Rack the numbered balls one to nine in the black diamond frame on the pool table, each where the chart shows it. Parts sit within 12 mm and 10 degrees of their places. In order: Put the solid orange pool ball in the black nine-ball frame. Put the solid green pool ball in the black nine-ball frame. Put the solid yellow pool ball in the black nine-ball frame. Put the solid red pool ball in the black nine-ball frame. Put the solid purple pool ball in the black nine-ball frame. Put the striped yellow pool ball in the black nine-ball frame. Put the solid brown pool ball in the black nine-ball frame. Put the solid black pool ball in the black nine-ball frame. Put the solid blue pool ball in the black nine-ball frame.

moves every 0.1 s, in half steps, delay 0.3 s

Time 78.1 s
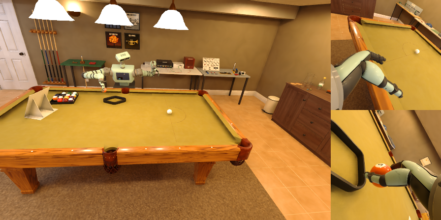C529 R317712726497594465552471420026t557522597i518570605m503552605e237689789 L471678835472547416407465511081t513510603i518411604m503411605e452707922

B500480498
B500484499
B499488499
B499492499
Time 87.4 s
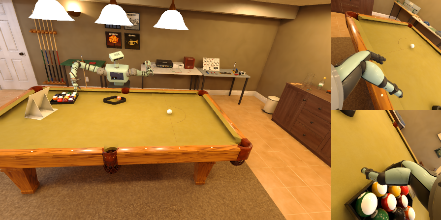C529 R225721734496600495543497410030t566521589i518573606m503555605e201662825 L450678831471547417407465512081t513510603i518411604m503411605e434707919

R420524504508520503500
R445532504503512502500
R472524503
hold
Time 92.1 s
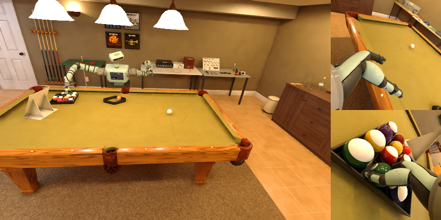C529 R198740737487599510514512402025t559523595i518570605m504552605e200668823 L450678831471547417407465512081t513510603i518411604m503411605e434707919

hold
R502498501
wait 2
R501498503
R501484503
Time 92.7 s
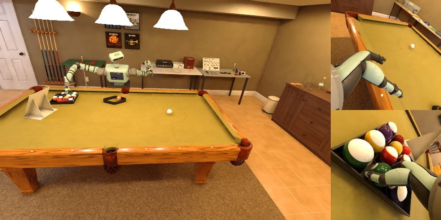C529 R198739737487599510514512402025t560524595i518570605m504551605e200668823 L450678831471547417407465512081t513510603i518411604m503411605e434707919

R501466503
R503444502498500499500
R513428502497502498500
R543432505493506496500
R575448507488508492500e507470522
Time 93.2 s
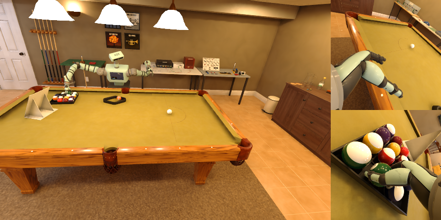C529 R198736737487599510514512402025t560524595i518570605m504551605e200666824 L450678831471547417407465512081t513510603i518411604m503411605e434707919

R596470507487508491500
R606490507488508489500
R606500507489508488500
R606504507491508489500
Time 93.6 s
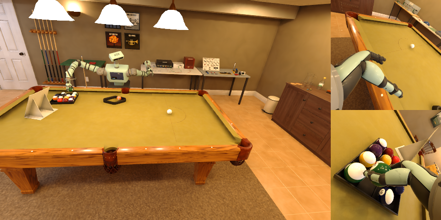C529 R208722737491599505511506401025t560524595i518570605m504551605e202659828 L450678831472547416407465512081t513510603i518411604m503411605e434707919

R608504508491508489500
R608504508492508487500
R606504507492508487500
R606504507493508488500
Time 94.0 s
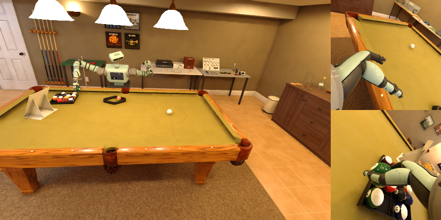C529 R231721738498600497505497400025t560524595i518570605m504551605e202658828 L450678831471547417407465512081t513510603i518411604m503411605e434707919

R606504507496506488500
R606504507496506488500e518576423
R606502507496506488500e531568417
R608502508499506487500e548562411
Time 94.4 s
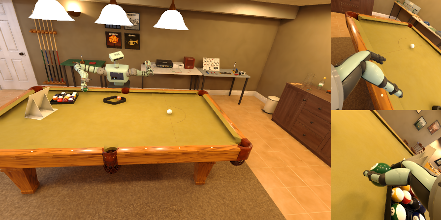C529 R252721739504600491499491400025t560524595i518570605m504551605e201671818 L450678831471547417407465512081t513510603i518411604m503411605e434707919

R606504507501506488500
R606502507502506489500
R606502507503506488500
R606502507503506488500
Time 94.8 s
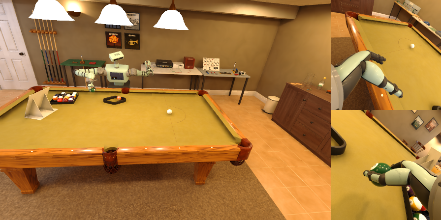C529 R276722739513598488493489401025t560524595i518570605m504551605e207687800 L450678831471547417407465512081t513510603i518411604m503411605e434707919

R604502507505506489500
R604502507506506487500
R604502507506506487500
R604502507508504488500
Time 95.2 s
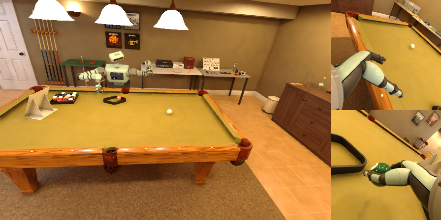C529 R304722740521597490486493401025t560524595i518570605m504551605e225695782 L450678831472547417407465512081t513510603i518411604m503411605e434707919

R604506507508504488500
R596510507508506488500
R576518505507506490500
R555524504503504492500
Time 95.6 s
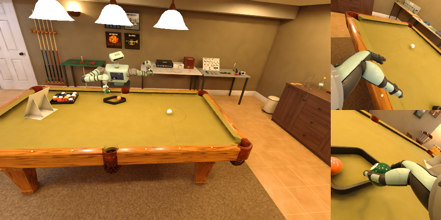C529 R328723742529596494482500402025t560524595i518570605m504551605e246696770 L450678831472547417407465512081t513510603i518411604m503411605e434707920

R527518503
hold
R497500501
R497500501501500498500
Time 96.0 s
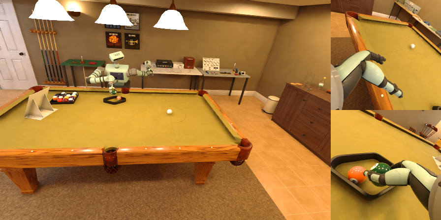C529 R346726743534594498478506403025t560524595i518570605m504551605e263699767 L450678831471547417407465512081t513510603i518411604m503411605e434707920

hold
R497504501
R494524501502500501500
R493548503506500502500
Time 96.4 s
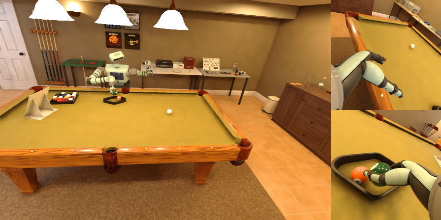C529 R347727743535594498478506403025t560524595i518570605m504551605e263699767 L450678831471547417407465512081t513510603i518411604m503411605e434707920

R493556503
R496550502502500501500
R498536503
R496524502
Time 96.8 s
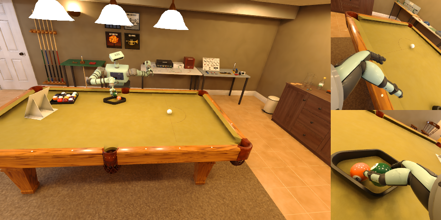C529 R347731743534594499478508403024t560524595i518570605m504551605e263703768 L450678832471547416407465512081t513510603i518411604m503411605e434707920

R497512501
hold
hold
hold
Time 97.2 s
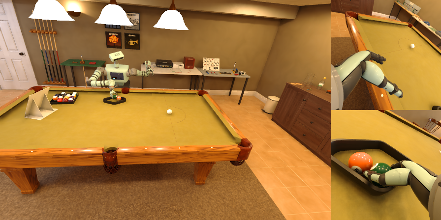C529 R346741743534594501477509403024t560524595i518570605m504551605e262708769 L450678831471547417407465512081t513510603i518411604m503411605e434707920

hold
R496500502
R496502502
hold
R497500501
hold
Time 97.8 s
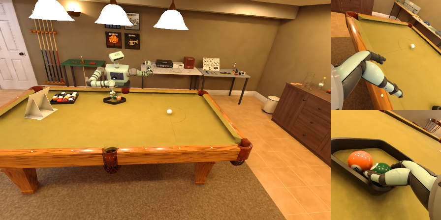C529 R346742743534594501477509403024t560524595i518570605m504551605e262708769 L450678831471547417407465512081t513510603i518411604m503411605e434707920

hold
Rt505495497i500504500m500503500
Ri500506500
Rt505495496
R499502502t505495497i500502500m500503500
Rt502500498i500499500
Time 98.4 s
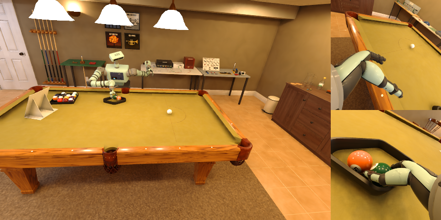C529 R346742743534594501477509403025t560523595i518570605m504551605e262708769 L450678831471547417407465512081t513510603i518411604m503411605e434707920

Rt501502499i500498500
Rt500504499m499500501
hold
hold
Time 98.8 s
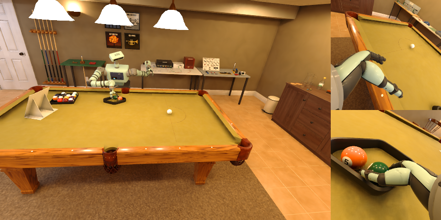C529 R346742743534594501477509403035t567517590i518575606m504556605e262708769 L450678831471547417407465512081t513510603i518411604m503411605e434707920

hold
Rm500499500
hold
R496498502
R490482501m500501500
R482462498
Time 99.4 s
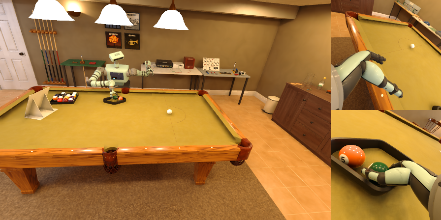C529 R346742743534594501478509403031t567521589i518573606m503555605e262708769 L450678831471547417407465512081t513510603i518411604m503411605e434707919

R475440498499500502500t499500500
R466428494496498502500
R444438486494496506500
R420456480492494509500e436476512
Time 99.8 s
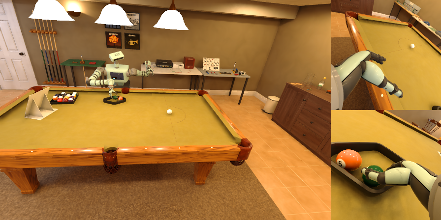C529 R343736742534594501477509403031t567521589i518573606m503556605e260705769 L450678831471547417407465512081t513510603i518411604m503411605e434707919

R407476476491492510500
R402492473489492512500
R402498473489492512500
R401500475491492510500
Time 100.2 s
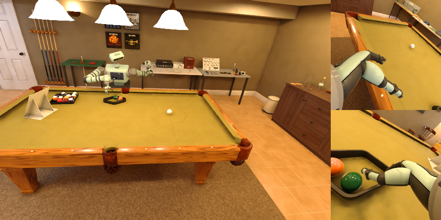C529 R329723738529596497481502402031t566521589i518573606m503556605e250697769 L450678831471547416407465512081t513510603i518411604m503411605e434707919

R401500475492494512500
R401500475492494512500
R401500472493492510500
R401500472495492511500
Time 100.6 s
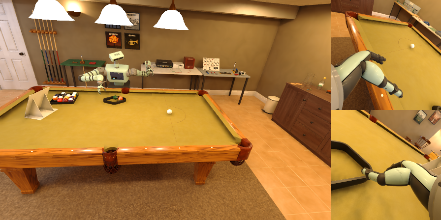C529 R307723732521597491487494401031t566521589i518573606m503556605e232697777 L450678831471547416407465512081t513510603i518411604m503411605e434707919

R401502475497494512500
R401500475498494511500
R401500475498494511500
R401500475499492512500
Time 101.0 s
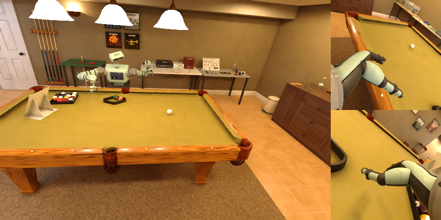C529 R285722726514598488494488401031t566521589i518573606m503556605e217694789 L450678831471547416407465512081t513510603i518411604m503411605e434707919

R402498473502492511500
R402498473502492511500
R402500473504492512500
R401500475505492511500
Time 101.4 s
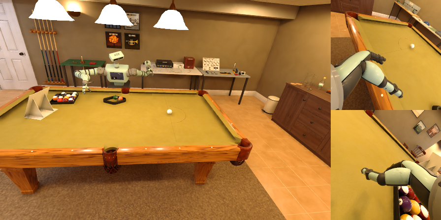C529 R263722720506599488501488401031t566521589i518573606m503556605e208689800 L450678832471547416407465512081t513510603i518411604m503411605e434707919

R401498475505492511500
R402500473507492512500
R402500473508490510500
R404500474508490510500
